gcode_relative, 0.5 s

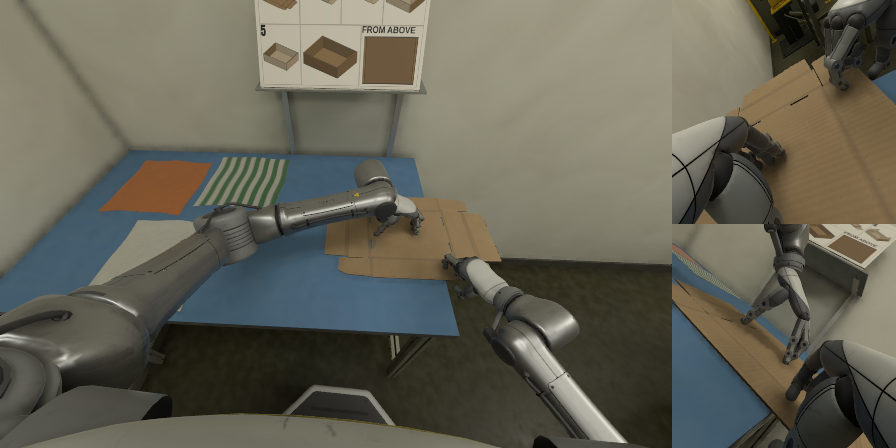R 480 -275 798, 41 20 -89, 80 40 45, 27, tips 15 21 122, 17 81 123, 6 47 80, -11 43 72. L 608 -139 821, -1 5 -100, -29 96 5, 104, tips 9 10 133, 25 -113 135, 7 -111 135, -11 -113 132. Base. Head 5 50. Camera 129 5 1414, 64 6 -77, 9 -100 0

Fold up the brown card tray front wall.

T1 G91 G1 X18.8 Y3.4 Z4.1 A0.0 B0.5 C0.0 S27.0
T2 M100 (middle) 0.3 -1.0 0.1
